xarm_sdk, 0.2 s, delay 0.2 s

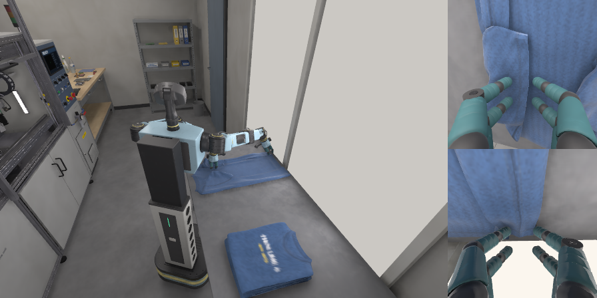R 630 -533 846, 23 -41 -89, 87 49 0, 33, tips 18 -25 131, 19 25 131, -19 25 131, -19 -25 131. L 333 -132 846, 20 10 -97, -87 -43 -23, 31, tips 19 24 131, 19 -24 131, -19 -24 131, -19 24 131. Base. Camera -829 -498 1810, 81 20 -56, 24 -97 1
right.set_servo_cartesian([630.2, -533.0, 846.1, -180.0, 27.7, 119.2])
right.set_gripper_position(253)
right.move_thumb(18.4, -24.8, 130.6)
right.move_index(18.6, 24.7, 130.9)
right.move_middle(-18.6, 24.7, 130.8)
right.move_ring(-18.6, -24.7, 131.1)
left.set_servo_cartesian([333.2, -131.6, 846.1, -166.9, 0.1, -63.7])
left.set_gripper_position(238)
left.move_thumb(18.8, 23.7, 131.4)
left.move_index(18.6, -23.8, 131.1)
left.move_middle(-18.6, -23.9, 131.2)
left.move_ring(-18.6, 24.1, 131.1)
base.move(0.0, 0.0, 0.0)

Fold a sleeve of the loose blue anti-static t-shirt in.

right.set_servo_cartesian([630.2, -532.6, 845.0, -180.0, 27.8, 119.2])
right.set_gripper_position(202)
right.move_thumb(18.2, -19.9, 131.2)
right.move_index(18.6, 19.7, 130.9)
right.move_middle(-18.6, 20.7, 130.9)
right.move_ring(-18.6, -19.7, 131.2)
left.set_servo_cartesian([333.7, -131.1, 844.2, -166.9, -0.1, -63.7])
left.set_gripper_position(180)
left.move_thumb(18.9, 17.7, 131.4)
left.move_index(18.6, -18.8, 131.1)
left.move_middle(-18.6, -18.9, 131.2)
left.move_ring(-18.6, 19.1, 131.2)
base.move(-0.2, -0.1, 0.0)
